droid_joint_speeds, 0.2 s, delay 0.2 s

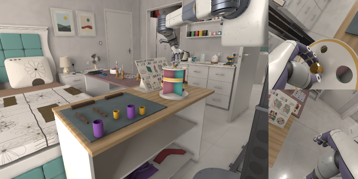R joints 107 96 -66 129 -86 92 -146, 371 -390 542, 0 0 -100, 100 0 0, 96, tips 15 -12 123, 21 106 124, 4 106 125, -13 107 122, -28 104 102. L joints 82 2 -98 57 110 -109 -142, 506 19 249, -1 0 -100, 95 -32 -1, 22, tips 16 -29 124, 24 -66 125, 6 -65 125, -10 -43 56, -22 -42 50. Torso joints 858. Base. Camera -324 876 403, 82 -49 -29, -51 -86 -3

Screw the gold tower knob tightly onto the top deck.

[0.00, -0.01, 0.00, 0.00, -0.01, 0.00, 0.01, 0.00, 0.000, 0.000, 0.000, 0.000, 0.000, 0.000, 0.000, 0.000, 0.000, 0.000, 0.000, 0.000, 0.000, 0.000, 0.000, -0.02, 0.05, 0.05, 0.01, 0.04, 0.07, 0.13, 0.72, 0.000, 0.044, 0.006, 0.000, -0.026, 0.000, 0.000, -0.026, 0.001, 0.000, 0.000, 0.000, 0.000, 0.000, 0.000, 0.000, 0.000, 0.000, 0.00]
